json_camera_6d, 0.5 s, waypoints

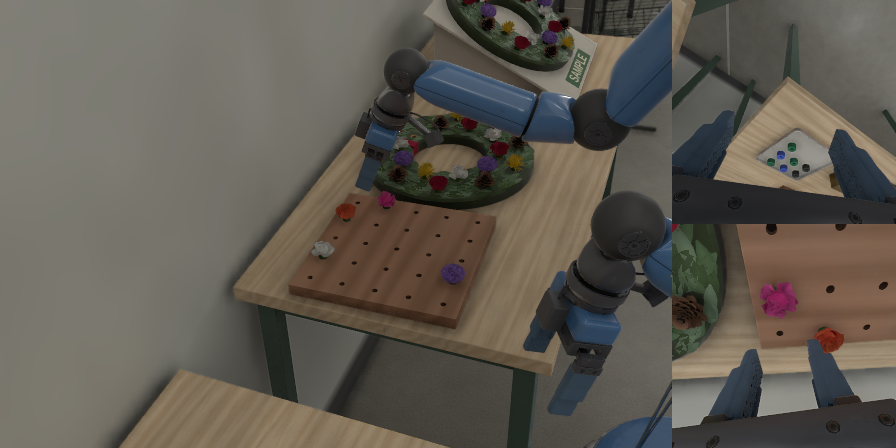R 58 -91 1460, -26 73 63, -24 58 -78, 46. L 260 181 971, -23 80 55, 8 58 -81, 94. Base. Camera 1618, -7 -81 -58
{"right": {"position": [0.058, -0.091, 1.460], "rotation": [0.934, 0.356, -0.025, -0.243, 0.582, -0.776], "gripper": 0.046}, "left": {"position": [0.260, 0.181, 0.971], "rotation": [0.970, 0.142, 0.197, 0.080, 0.577, -0.813], "gripper": 0.094}, "base": [0.000, 0.000, 0.000]}

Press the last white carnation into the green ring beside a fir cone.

{"right": {"position": [-0.028, 0.010, 1.349], "rotation": [0.893, 0.432, -0.125, -0.376, 0.565, -0.734], "gripper": 0.046}, "left": {"position": [0.260, 0.182, 0.970], "rotation": [0.970, 0.142, 0.197, 0.080, 0.578, -0.812], "gripper": 0.094}, "base": [0.000, 0.000, 0.000]}
